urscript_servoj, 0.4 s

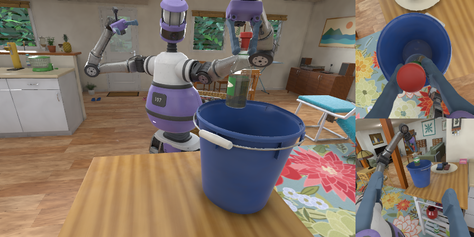R joints 78 43 -7 133 -73 67 51, 273 -120 1431, 26 96 -7, 86 -27 -43, 100. L joints 146 64 -106 74 -96 111 40, 458 576 1361, 34 27 -90, 63 -77 1, 25. Torso joints 273. Camera 999 755 1379, -75 -54 -39, -60 80 3
servoj([1.3620, 0.7575, -0.1293, 2.3223, -1.2736, 1.1703, 0.8968]) # right
rq_move(0) # right
servoj([2.5488, 1.1212, -1.8532, 1.2911, -1.6826, 1.9388, 0.6995]) # left
rq_move(191) # left
set_torso([0.273])

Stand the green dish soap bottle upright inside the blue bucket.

servoj([2.5194, 1.1698, -1.8550, 1.3483, -1.6931, 1.9061, 0.7183]) # left
rq_move(216) # left
